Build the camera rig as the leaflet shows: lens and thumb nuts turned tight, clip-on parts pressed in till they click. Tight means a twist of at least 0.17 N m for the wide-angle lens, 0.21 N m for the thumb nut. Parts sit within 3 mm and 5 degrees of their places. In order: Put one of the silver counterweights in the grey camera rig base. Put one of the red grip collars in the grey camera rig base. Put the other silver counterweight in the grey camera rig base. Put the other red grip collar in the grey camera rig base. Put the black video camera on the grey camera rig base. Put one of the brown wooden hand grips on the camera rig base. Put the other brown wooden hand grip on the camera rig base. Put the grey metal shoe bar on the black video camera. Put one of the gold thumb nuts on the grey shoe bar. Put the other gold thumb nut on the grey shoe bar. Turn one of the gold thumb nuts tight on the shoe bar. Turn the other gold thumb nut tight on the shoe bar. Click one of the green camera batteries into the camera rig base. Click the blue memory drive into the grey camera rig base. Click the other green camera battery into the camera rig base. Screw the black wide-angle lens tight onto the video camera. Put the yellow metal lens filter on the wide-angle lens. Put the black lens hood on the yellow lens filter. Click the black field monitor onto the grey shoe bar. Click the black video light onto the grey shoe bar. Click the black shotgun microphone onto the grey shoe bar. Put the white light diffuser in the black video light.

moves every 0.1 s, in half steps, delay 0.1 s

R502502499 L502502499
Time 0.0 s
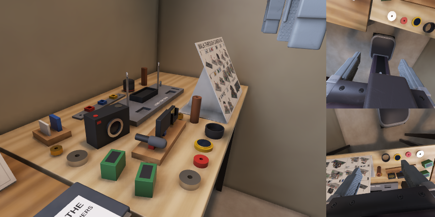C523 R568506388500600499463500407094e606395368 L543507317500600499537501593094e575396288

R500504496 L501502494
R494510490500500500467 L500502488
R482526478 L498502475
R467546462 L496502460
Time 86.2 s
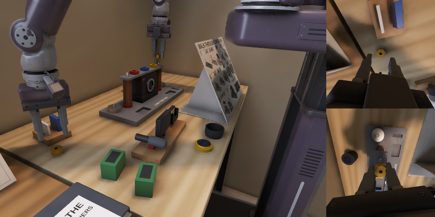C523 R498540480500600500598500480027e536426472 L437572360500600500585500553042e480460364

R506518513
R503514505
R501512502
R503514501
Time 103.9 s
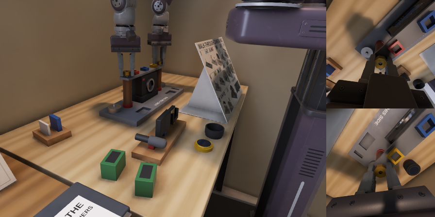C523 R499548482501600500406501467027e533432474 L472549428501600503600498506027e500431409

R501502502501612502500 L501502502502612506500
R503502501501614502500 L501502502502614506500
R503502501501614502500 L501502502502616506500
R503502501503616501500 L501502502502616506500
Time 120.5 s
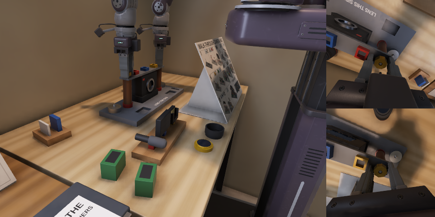C523 R499549482501600500483500599036e534433474 L472550429501600502486503401036e501432408

R502500499500388500500 L502500499499404498500
R502500499500388500500 L502500499499404498500
R502502499500388500500 L502502499500404496500
R502502499500386500500 L502502499500402496500
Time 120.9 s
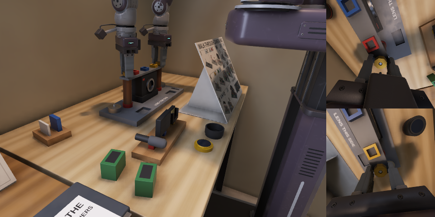C523 R499549483500600500416500554036e534433474 L472549429500600503554502416036e501432408

R502500499499386498500 L502502499500402496500
R502500499499386498500 L502502499501402497500
R502502499500386500500 L502500499499402498500
R502502499500388500500 L502500499498404497500
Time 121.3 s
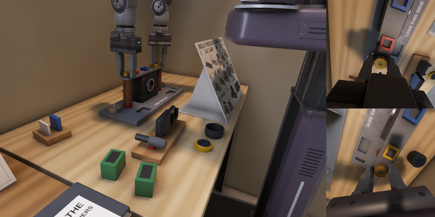C523 R499549482501600500404501473036e534432474 L472550429500600503596500474036e500432408

R503502501500386500500 L503502501500404496500
R503502501500386500500 L500502500501402497500
R502502499500388500500 L502502499501404497500
R502500499502386499500 L502500499500402496500
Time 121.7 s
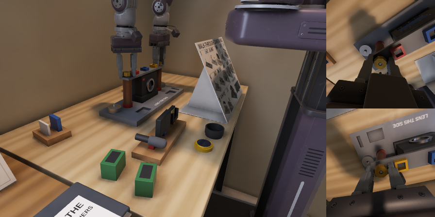C523 R499549483500600500456500410036e533432474 L472550429500600503590499544036e500432409

R502500499502384499500 L502500499500402496500
R502500499500384500500 L502502499500402496500
R502502499499386498500 L503502498501402497500
R500502500500388500500 L502502499499404498500
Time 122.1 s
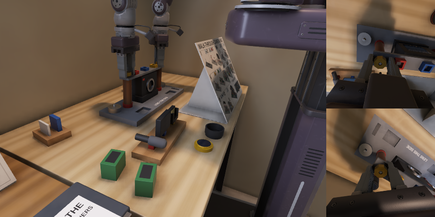C523 R499549483500600500539500408036e533432474 L472550429501600503538497593036e500432409

R500502500500388500500 L502500499498404497500
R502500499500388500500 L503500501500404496500
R502500499500388500500 L502502499501404497500
R502502499500386500500 L502502499501404497500
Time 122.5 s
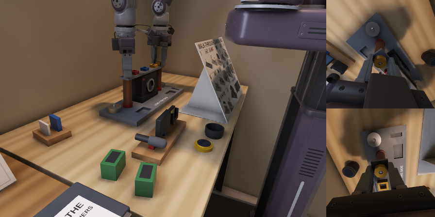C523 R499549483501600500595499468036e533432474 L472550429501600503467498594036e500431409

R502502499502386499500 L502500499501402497500
R502502499500386500500 L500500500501402497500
R502502499500386500500e506502498 L500502500500402496500e498498501
R503502501500412500494 L502502499498426497494
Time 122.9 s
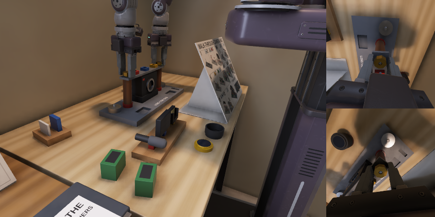C523 R499549483501600500587499550036e533432474 L472549429500600503412499548036e500431409

R502500499500458500500 L503502498499464498500
R502500499500488500494 L504502500500490500494
L502502499
R504502500500502500494 L502502499501502502494
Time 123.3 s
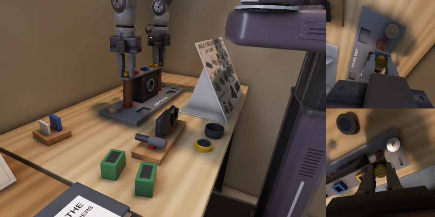C523 R499549482501600500568500573028e533433474 L472550429501600503403500525027e500431409

hold
R504502500500500500500
hold
R503502501500526500500 L502502499501524502500
R503502501500574500500 L502502499499568503500
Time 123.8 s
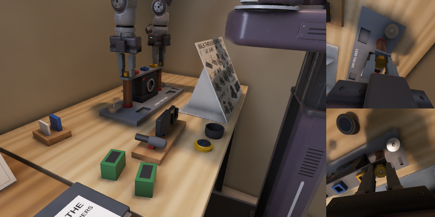C523 R499549483501600500568500573027e533433474 L472550429501600503403500526027e500431409

R503502501500608500500 L502502499500602504500
R503502501500620500500 L502502499502612506500
R502502499501622502500 L500502500502612506500
R502502499501620502500 L500502500502612506500
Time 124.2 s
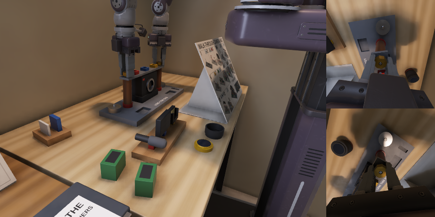C523 R499549483501600500599499514027e533433474 L472550429502600502438499578027e500432409

R502502499501618502500 L500502500503612505500
R502502499501620502500 L500502500503614505500
R502502499501620502500 L501502502503612505500
R502502499501620502500 L501502502503612505500
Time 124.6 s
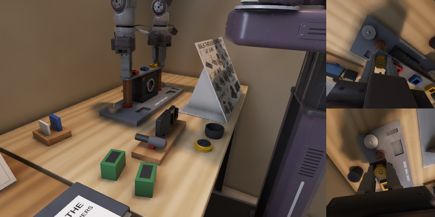C523 R499549483501600500573499432027e533433474 L472550429501600501516498599027e500432409

R500502500501620502500 L501502502503612505500
R500502500501618502500 L501502502503612505500
R500502500501620502500 L501502502503614505500
R501502502503618501500 L501502502502610503500
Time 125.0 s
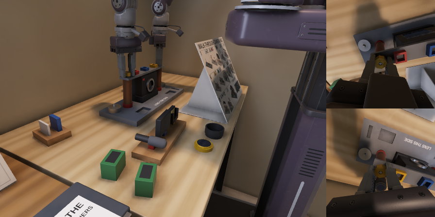C523 R499549482501600500493500400027e533433474 L472550429501600502584499554027e500432409

R501502502503620501500 L501502502502612503500
R501502502503620501500 L501502502503612505500
R501502502501618502500 L503502501502612506500
R501502502501620502500 L503502501502614506500
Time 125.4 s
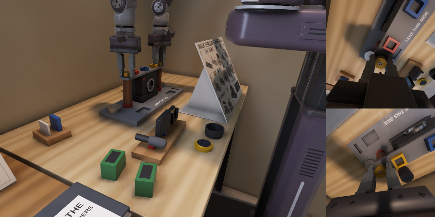C523 R499549482501600500419500442027e533433474 L472550429501600503597499475027e500432408

R501502502503620501500 L503502501502612506500
R501502502503620501500 L503502501502612506500
R501502502501620502500 L503502501502612506500
R504502502501622502500 L503502501503614505500
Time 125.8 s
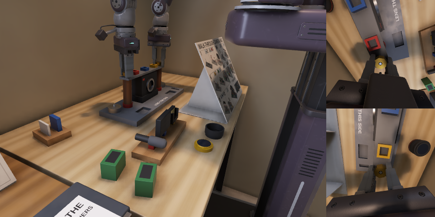C523 R499549482501600500404501526027e533433474 L472550429501600502547501412027e501432408

R504502502501596502500 L503502501503590505500
R503502501500548500500 L503502501502548503500
R502502499500516500494 L503500501503516501494
hold
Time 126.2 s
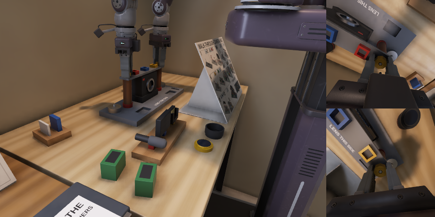C523 R499549483501600500438500578029e533433474 L472550429500600502489502401029e501432408

hold
hold
hold
R500502500500502500510 L501502502500502500510
R500502500500502500507 L501502502500502500507
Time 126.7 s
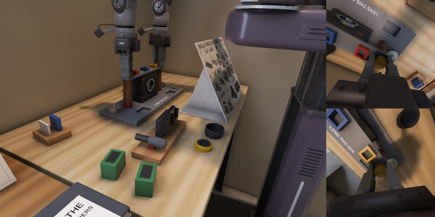C523 R499549483501600500439500579029e533433474 L472550429501600502488502401029e501432408

R502502499 L502502499
hold
hold
hold
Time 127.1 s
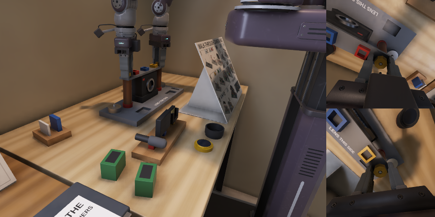C523 R499549483501600500440501580036e533433474 L472550429501600502487502401036e501433408

R502496499 L502496499
R502490499 L502490499
R503476501 L502476499
R503458505 L502456496500498500500
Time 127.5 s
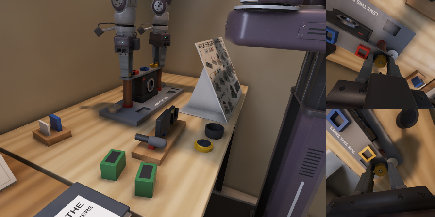C523 R499548482501600500440501580036e534432474 L472548429501600502487502401036e501432408

R510460527 L504456481500480500536
R515478561e513486513 L507472455500452500500e502462473
R521500590e520504551 L506492435499432498500
R524518610e513518565 L504508424498422497500
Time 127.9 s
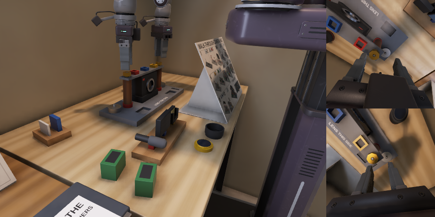C523 R501540491500600500440500580036e538427477 L472540422500600503510503401072e503424404

R527528618502500499500 L507518420498416497500
R525528614 L508520419499416498500
R524528603 L510520418499416498500
R521524582 L510522418496416498500
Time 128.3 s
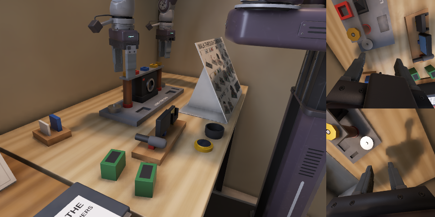C523 R506546516501600499440501580036e540432492 L473544406500600503566502425072e501423395

R516518559 L508524419497418499500
R511514536 L509526416497416499500
R506508517 L508526415497416499500
R502502506 L509526416497416499500
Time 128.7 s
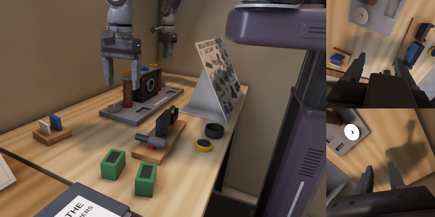C523 R509549527501600500440501580036e541437500 L475548389500600501598500478072e497424385

L508526419499416498500
L507528418499416498500
L507530418497416499500
L509530416497416499500
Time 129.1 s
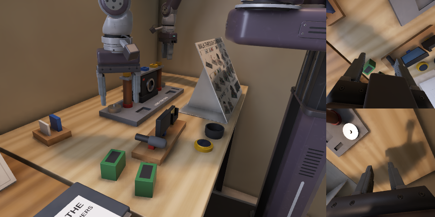C523 R509549527501600500440500580036e542438500 L477553371501600501592499539072e494428373

L507530418497416499500
L507534418498416501500
L509534424497424502500
L508534434498432501500
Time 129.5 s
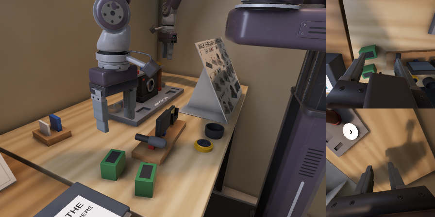C523 R509549527501600500440500580036e542438500 L478560354500600500552500586072e492434359

L507530451498450501500
L504522469498470501500
L502514485498484501500
hold
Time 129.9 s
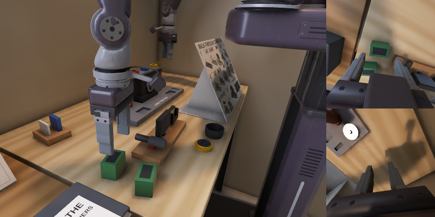C523 R509549527501600500440500580036e542438500 L479565346500600500522500598072e492439350

hold
hold
hold
hold
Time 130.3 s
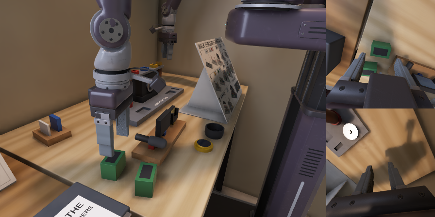C523 R509549527501600500440500580036e541438500 L479565345500600499521501598072e492440350

L499502498
hold
L500502500
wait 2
L503518501502500499500
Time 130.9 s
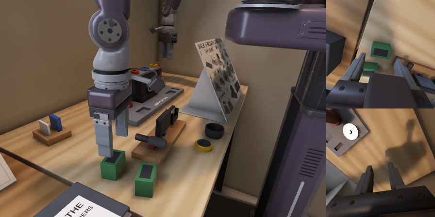C523 R509549527501600500440500580036e541438500 L478565345500600499521501598072e492440350

L500536500
L499548498
L500552500502500499500
L503544501
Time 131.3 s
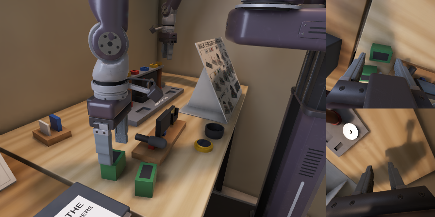C523 R509549527501600500440500580036e541438500 L478572345501600500521500598072e490446349

L503530501
L502514499
L502504499498500501460
L503502501498500501460
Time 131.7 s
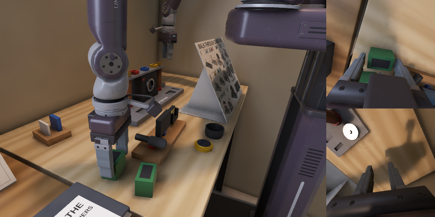C523 R509549527501600500440500580036e542438500 L478579345501600501521499598072e489453348

L501502502500500500460
L501502502500500500490
L502502499501500502490
L502502499500500500490
